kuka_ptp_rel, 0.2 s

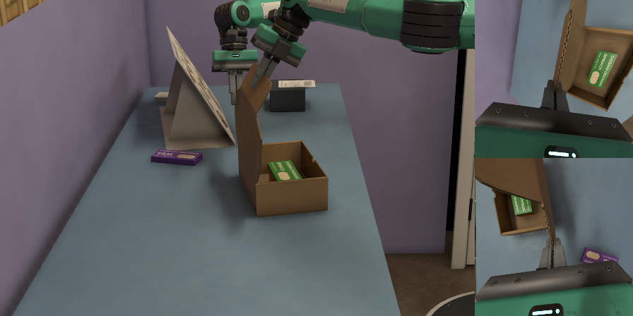R joints 80 32 -77 68 97 -79 -58, 746 -177 186, 5 39 -92, 100 0 5, 2. L joints 96 15 -93 84 67 -78 -18, 720 -8 271, 51 0 -86, -86 0 -51, 2. Torso joints 633. Base. Camera 986 1602 727, -12 -92 -36, -99 15 -4

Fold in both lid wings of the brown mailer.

R: PTP_REL {A1 0.02, A2 0.03, A3 0.01, A4 0.05, A5 0.00, A6 -0.01, A7 0.03}
R: GRIP(0.0)
L: PTP_REL {A1 0.39, A2 1.69, A3 -4.61, A4 8.42, A5 -14.27, A6 2.42, A7 11.41}
L: GRIP(0.0)
